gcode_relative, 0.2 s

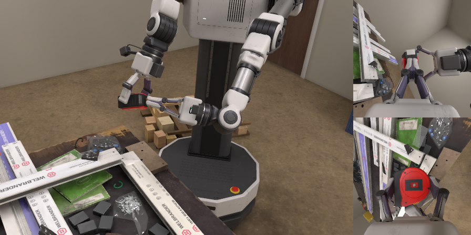R 689 -210 238, 40 -28 -87, -80 36 -48, 76. L 709 -152 256, 10 -98 20, -61 9 79, 0. Camera 1584 48 762, -84 -12 -53, -17 98 5

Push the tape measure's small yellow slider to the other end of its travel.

T1 G91 G1 X0.6 Y-1.2 Z-0.6 A0.0 B0.0 C0.0 S66.8
T2 G91 G1 X2.8 Y15.0 Z4.8
